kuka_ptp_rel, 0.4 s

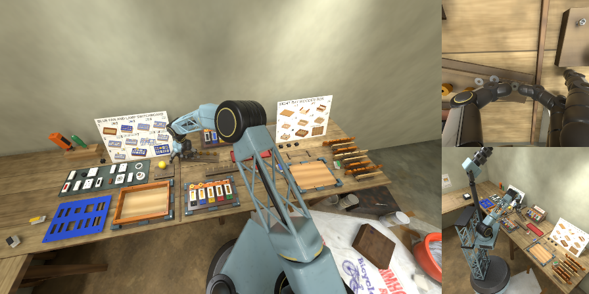R joints -56 60 25 76 -28 50 -43, 327 770 28, 0 0 -100, -65 76 0, 10, tips 0 -19 158, 30 102 173, 0 15 160, -30 103 173. Torso joints 539. Base. Head 35 52. Camera 2 254 863, 50 35 -79, 58 -82 0

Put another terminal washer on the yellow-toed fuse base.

PTP_REL {A1 3.48, A2 -5.51, A3 4.07, A4 5.05, A5 -0.42, A6 3.47, A7 -9.67}
GRIP(0.0)
SET_index({index_x 0.0, index_y -3.3, index_z 1.5})
